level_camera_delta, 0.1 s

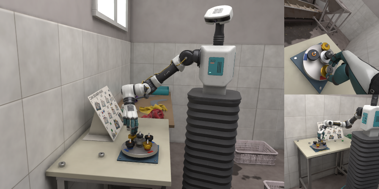R -39 421 1099, 0 100 1, 18 1 -98, 30, tips 15 24 124, 24 70 125, 6 69 125, -10 40 65, -21 39 59. Base. Camera 1379, 0 20 98, 100 -2 0

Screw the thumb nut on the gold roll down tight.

R498502499499454499493t500504500i500496500m500495500r500500501l500500501 B500500500
